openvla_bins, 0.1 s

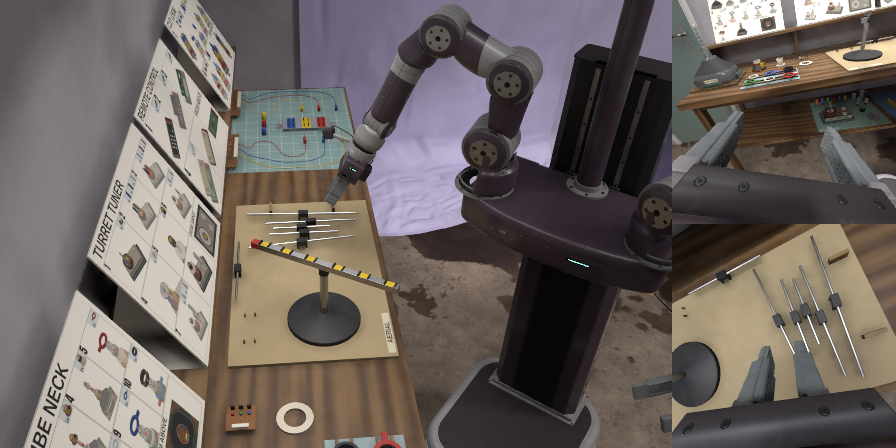R -9 -69 1632, -49 74 46, 10 -48 87, 26. L 562 323 1180, -97 23 4, -3 -28 96, 94. Base. Camera 1075, 1 -80 -60

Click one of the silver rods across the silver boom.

123 124 147 136 112 135 71 128 128 128 128 128 128 255 128 128 128
